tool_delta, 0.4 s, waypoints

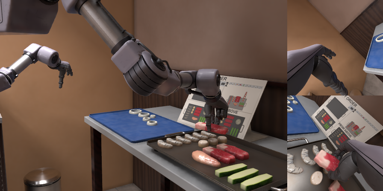R 268 309 1070, -1 100 1, 53 0 85, 41, tips 15 19 124, 23 75 125, 5 75 125, -12 43 56, -28 40 50. L -407 173 1455, -7 88 47, -18 45 -87, 96, tips 15 12 123, 26 -105 124, 5 -106 125, -16 -106 122, -40 -102 103. Base. Camera 1261, 0 17 98, 100 0 0

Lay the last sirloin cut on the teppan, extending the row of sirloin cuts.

R398497509500500540485t501512498i499494499m500495499r500499501l500499501 L500500500500500500500 B500500500
